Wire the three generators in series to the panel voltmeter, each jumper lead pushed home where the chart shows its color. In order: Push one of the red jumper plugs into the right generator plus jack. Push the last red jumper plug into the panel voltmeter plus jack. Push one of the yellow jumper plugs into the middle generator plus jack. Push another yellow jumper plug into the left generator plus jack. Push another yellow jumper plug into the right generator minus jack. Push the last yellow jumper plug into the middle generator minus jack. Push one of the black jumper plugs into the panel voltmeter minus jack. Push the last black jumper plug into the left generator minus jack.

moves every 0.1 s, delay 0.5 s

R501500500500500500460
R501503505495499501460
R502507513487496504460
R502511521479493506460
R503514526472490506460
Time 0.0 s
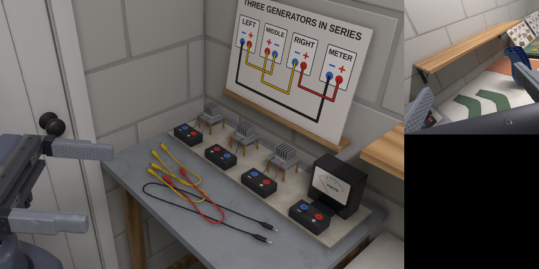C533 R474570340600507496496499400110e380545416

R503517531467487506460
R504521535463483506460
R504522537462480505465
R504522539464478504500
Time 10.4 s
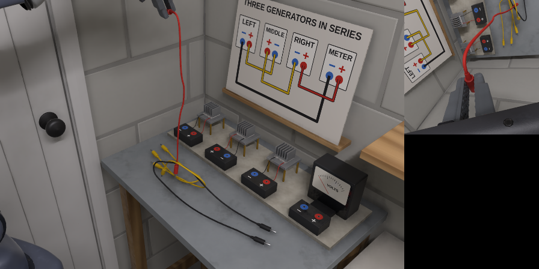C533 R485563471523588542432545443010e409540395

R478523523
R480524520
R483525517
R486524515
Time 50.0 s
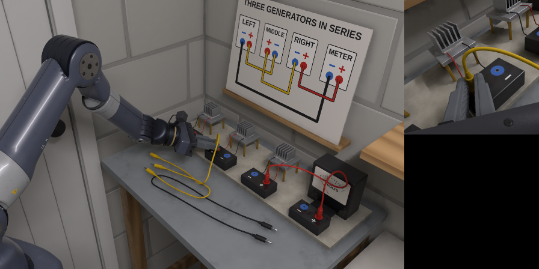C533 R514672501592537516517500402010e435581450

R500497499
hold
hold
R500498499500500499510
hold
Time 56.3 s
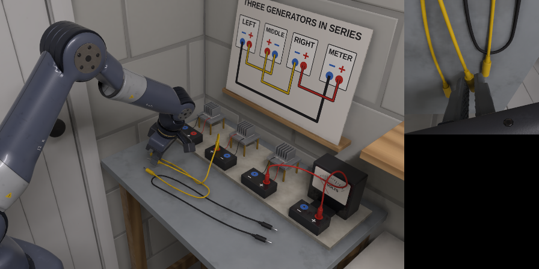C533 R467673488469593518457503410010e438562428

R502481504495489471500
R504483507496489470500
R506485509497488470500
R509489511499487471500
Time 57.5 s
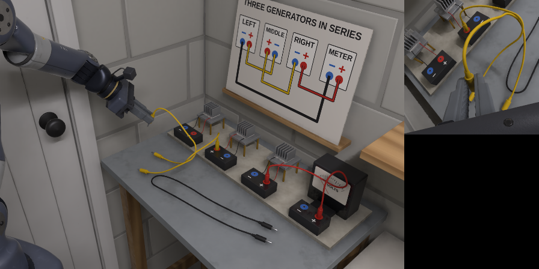C533 R470644496573566517518506402010e408549426

R535529529502488495500
R534530525501493497500
R527525518
R519517512501501499500
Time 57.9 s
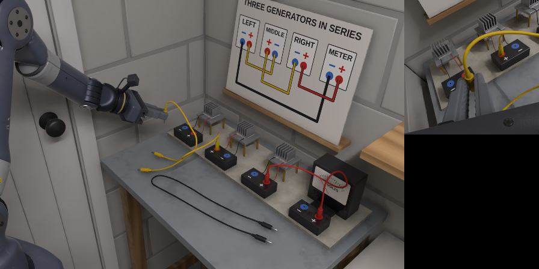C533 R479648506578546542546502411010e416556434

R513511507
R507505502
hold
hold
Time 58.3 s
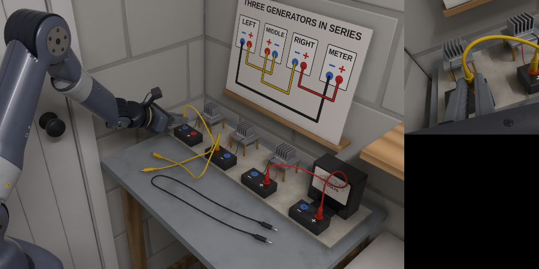C533 R492661518574540554559500419010e427569444

hold
R500500499
R500502500
R499503501
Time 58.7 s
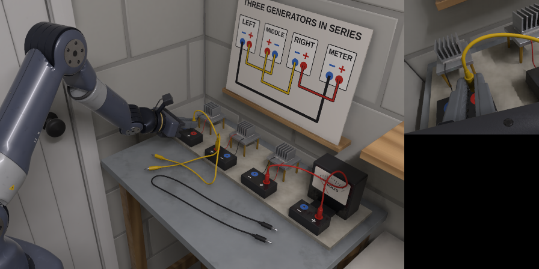C533 R497665521575540553558500419010e430573447

R499504502
R499504501
R499504500
R500503499
R500504499
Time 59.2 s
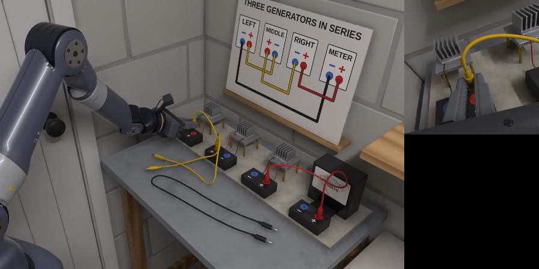C533 R497666521575540553558500419010e430573447

R500504499
R500505499
R500506499
R500507499
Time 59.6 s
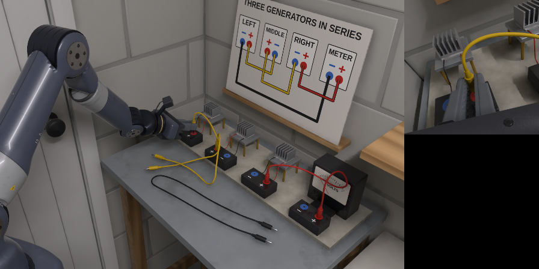C533 R497668522575540553558500419010e430575448

R500506499
R500507499
R500509499
R500510499
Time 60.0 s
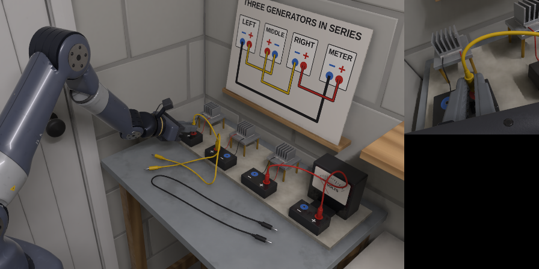C533 R497670522575539553558500419010e430576449

R500512499
R500512499
R500510499
hold
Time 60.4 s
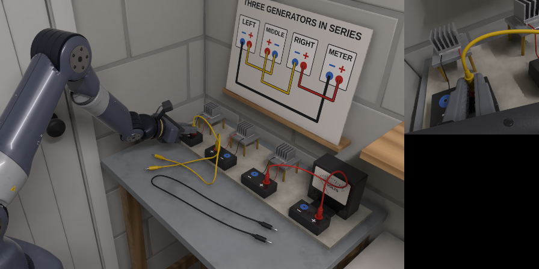C533 R497671522575538554558500419010e431577450

hold
R500506499
R500501499
R500499499
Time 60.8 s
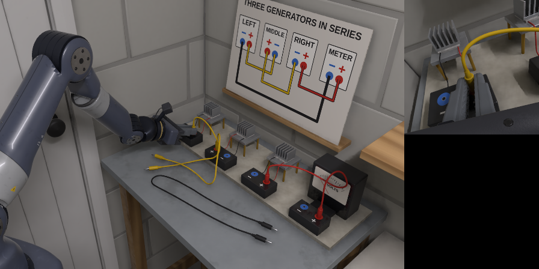C533 R496672522576537554558500418010e431578451

R500498499
hold
hold
R500498499501500500510
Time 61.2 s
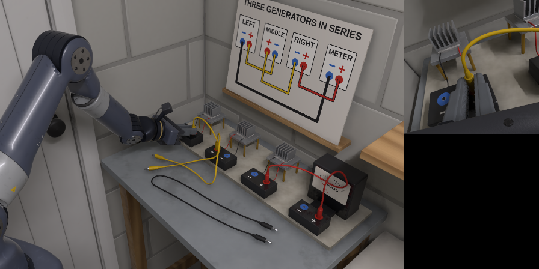C533 R497672522575538554558500418010e431578450

R500499499
R500500498500500500500
hold
hold
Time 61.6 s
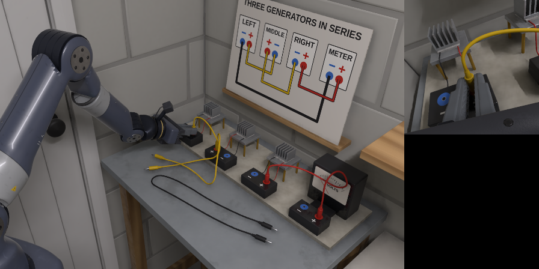C533 R497672522575540553558500419010e431577450

hold
hold
hold
R492493494499499500500
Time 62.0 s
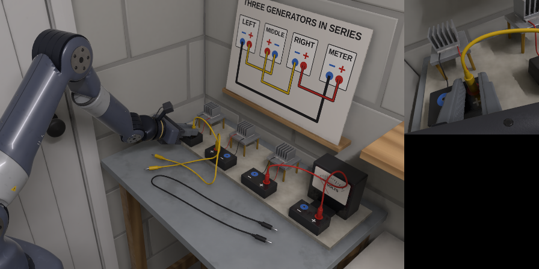C533 R497672522575539553558500419020e431577450

R484486488499499502500
R478481484499502505500
R478480483499506510500
R482483485501510515500
R486488488503512520504
R488492490505512522500
R488492491507512523500
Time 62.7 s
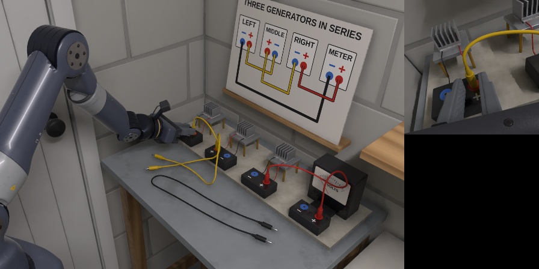C533 R492668519574541553558501419020e427570446

R489495491507512522500
R489497491508512521500
R488499491507513520500
R489501491504515520500
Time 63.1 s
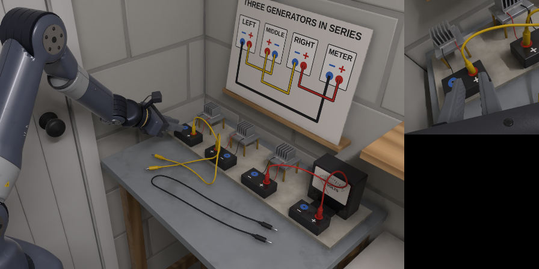C533 R484662513569558544543516411024e421561438

R490504492501516520500
R490506492499517522500
R490507492497516525500
R490508493496514528500
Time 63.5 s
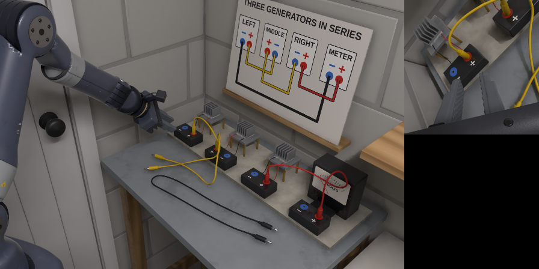C533 R479660509555573540518537409024e420556432

R491509494496511529500
R492509495496509530500
R494509495498506530500
R494511495499504530500
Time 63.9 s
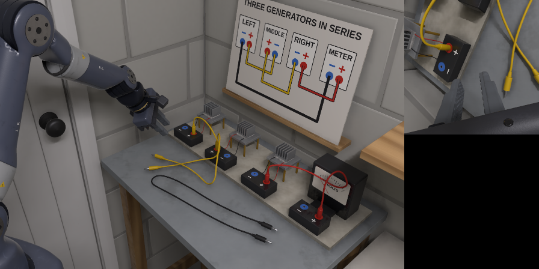C533 R475662506538588529483538409024e422556432

R494514495499502525500
R495516496500501519500
R496516497499500511500
R498515498498500505500
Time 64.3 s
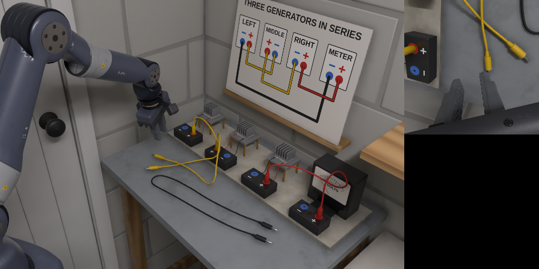C533 R472665504502598520456519412024e432562434

R498508499
hold
hold
hold
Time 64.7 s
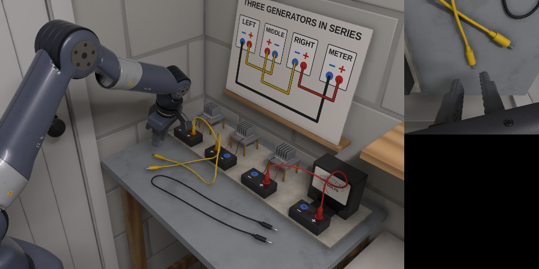C533 R469672503470593520450502414024e441571437

R501508500500503500500
R502516501500505500500
R501519500
R500516500
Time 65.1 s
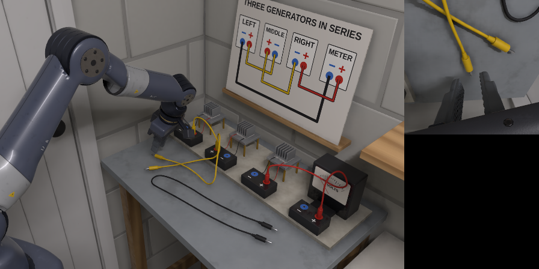C533 R469675502468593519450500414024e442573438

R500512499
R500507499
R500503499
hold
hold
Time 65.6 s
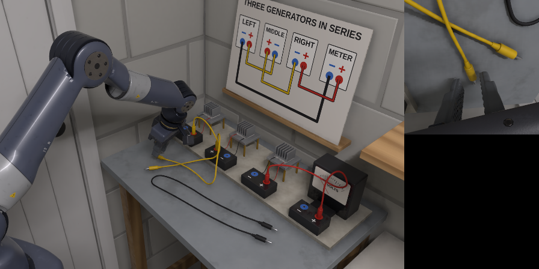C533 R469682503468593520446499416024e444576440

R499501499500500500475
hold
hold
hold
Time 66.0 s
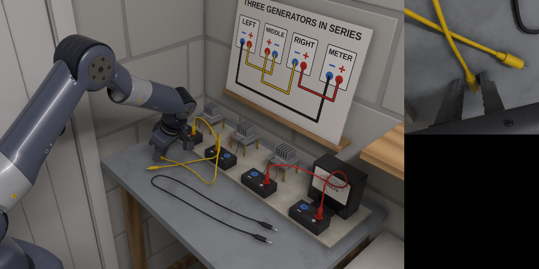C533 R470684503468593520446500416024e444577441

hold
hold
hold
hold
R503488497501501498500
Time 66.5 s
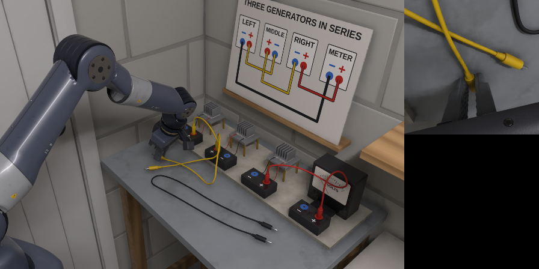C533 R470684503468593520446500416011e444577441

R507477495500500495500
R513473491497499488500
R517477488492497481500
R519481487489495476500
R520485487488495474500
R522487486488494472500
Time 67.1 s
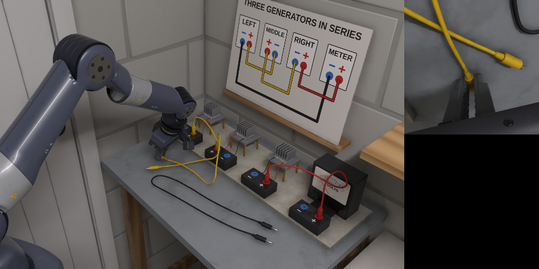C533 R471681502471593521445502416010e443574438

R525488484488493471500
R529489482489493471500
R532490480489492470500
R535490479490490470500
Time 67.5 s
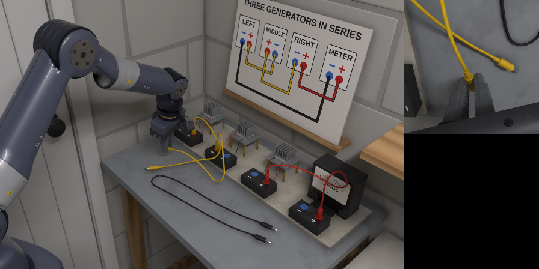C533 R478672497498600508451506413010e435566437

R538490479491489471500
R541492478492487474500
R542494477493486476500
R542496478494485479500
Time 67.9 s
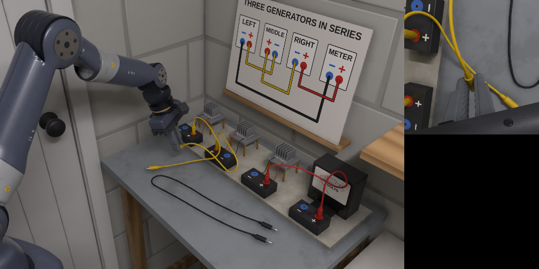C533 R490667490539592493464508407010e429563437

R541497480495484483500
R542499481497483486500
R540501483498484489500
R539503485499488492500
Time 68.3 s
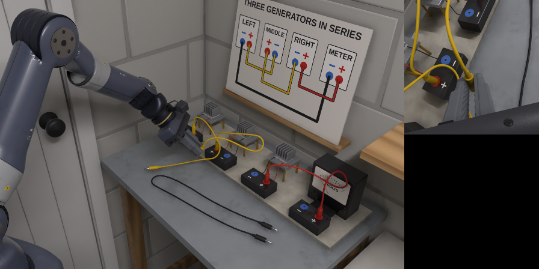C533 R507664481574567493485506401010e431564436

R535504488500493495500
R527503494501498497500
R518502498501501498500
R509501499
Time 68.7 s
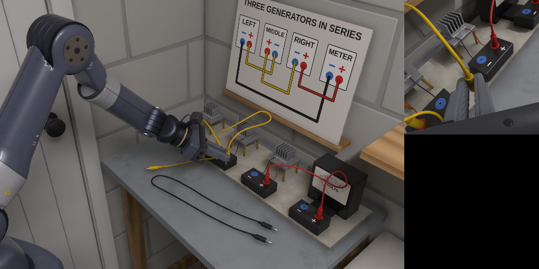C533 R525663473587548509510501400010e441566431

hold
hold
hold
hold
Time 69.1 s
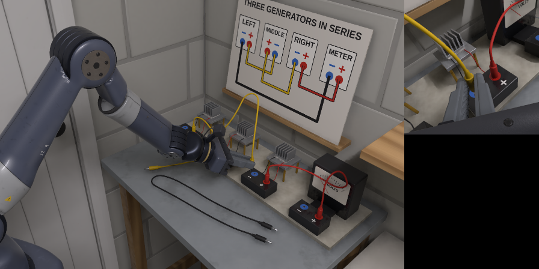C533 R538665469589542517518500402010e449571429

R499500501
R498502502
R498503503
R498503503
R499503502
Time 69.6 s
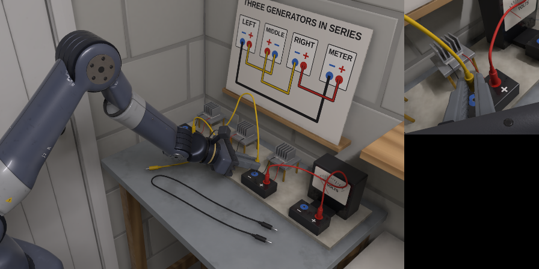C533 R540665469589542516518500402010e450571429

R499504501
R499504500
R499504500
R499504499
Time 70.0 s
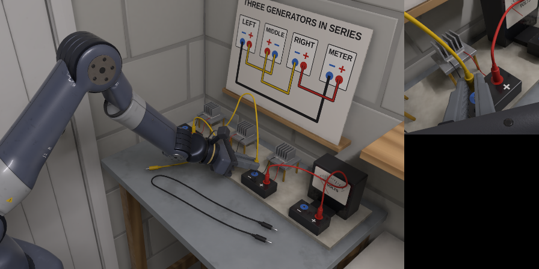C533 R539667471589542516517500402010e450572430

R499504499
R499505500
R499506500
R499507500
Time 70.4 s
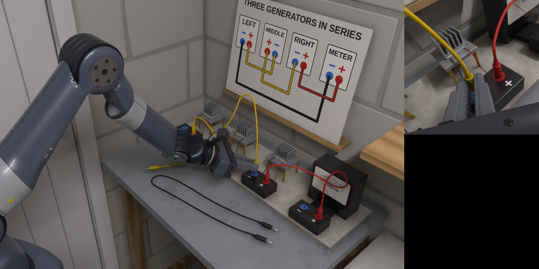C533 R539669471589542516517500402010e450574431

R499506499
R500507499
R500509500
R500510500500500501500
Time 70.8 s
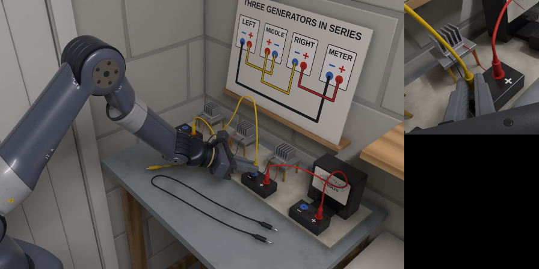C533 R539670471590541516517500402010e451575432

R499512500
R499510499
hold
hold
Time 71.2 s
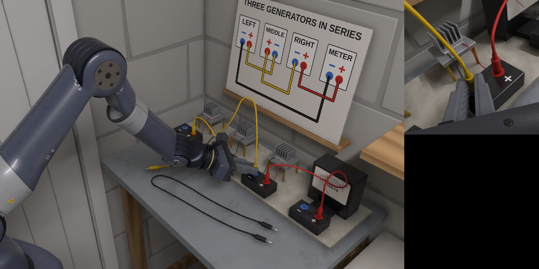C533 R539671471590540516517500402010e452576432

R499505499
R499501499
R499499499
R499498499
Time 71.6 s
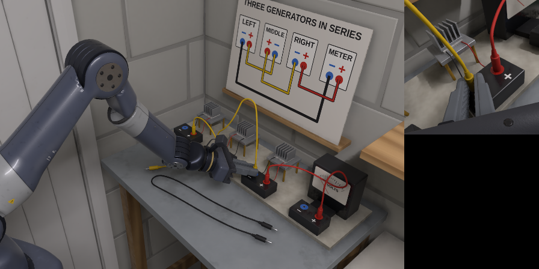C533 R539672471591539516517500401010e452577433

hold
hold
R499498499500500500510
R499499499
hold
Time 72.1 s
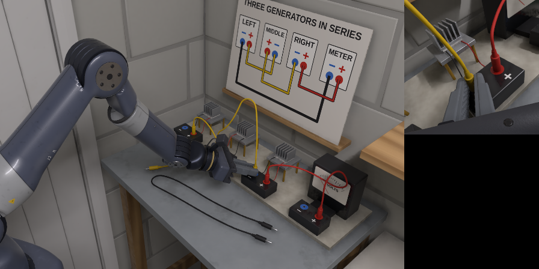C533 R539672471590541516517500402010e452576432

hold
hold
hold
hold
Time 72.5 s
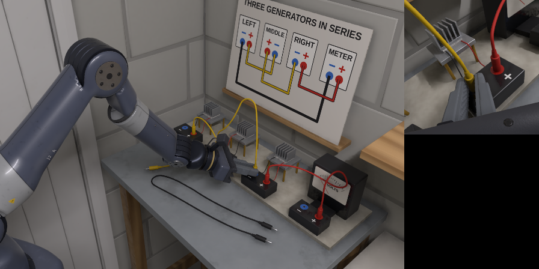C533 R539672471590541516517500402020e452576432

R490493498500499500500
R480487497499499501500
R471481497498500503500
R468480498497502505500
R468482500496504508500
R470487502496506512505
R470490505498506515500
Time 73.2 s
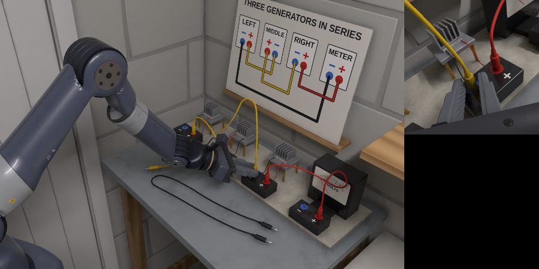C533 R536670471589542517518500402020e449572431

R468493507500505516500
R466495508500503517500
R464497509499502518500
R462500511499502519500
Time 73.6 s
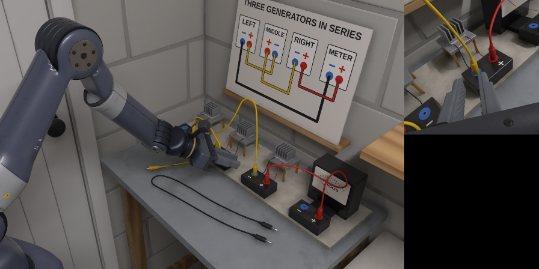C533 R523663470586551511515496401020e438562429

R461503512498502521500
R461505512496502524500
R462507512495502526500
R465508512496501528500
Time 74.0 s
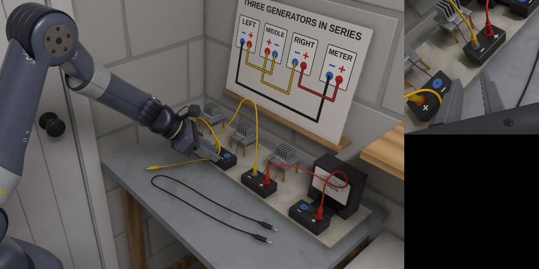C533 R509660474571570505509498400025e429556426

R470508510497499529500
R474508508497498529500
R477509507498498528500
R478511508500497529500
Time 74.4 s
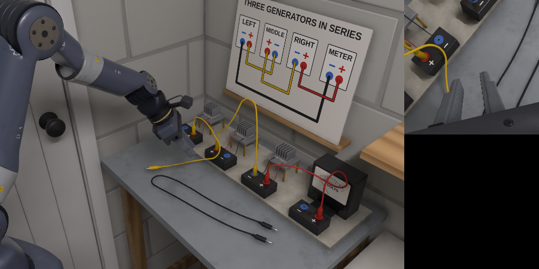C533 R492661479545589500506497400025e427555427

R478513507501496528500
R478515506500495523500
R480517506499495516500
R487516504499497509500
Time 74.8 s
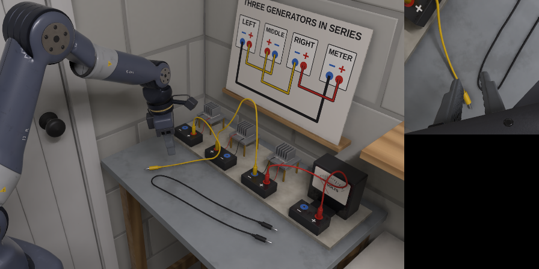C533 R479665484505600496510495401025e433561431

R493513502498499504500
R497507500
R499502499
hold
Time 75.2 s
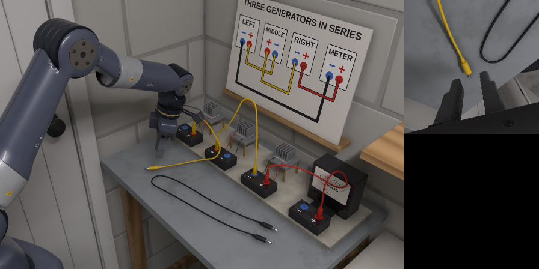C533 R469670488469595495517501401025e441571437

hold
R500507500
R500515500
R500517500
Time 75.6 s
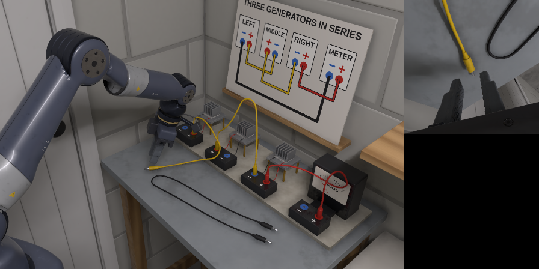C533 R466675489463593493519500402025e442574439

R500516499
R500512499
R500507499
R500503499
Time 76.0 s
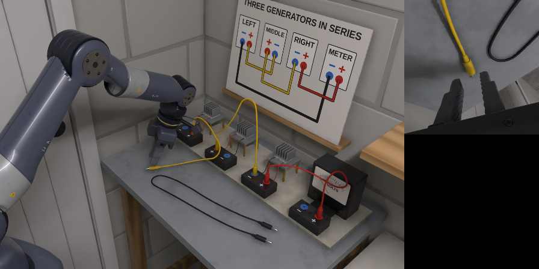C533 R466679489464593493519500402025e443576440

hold
hold
R500500499500500500475
hold
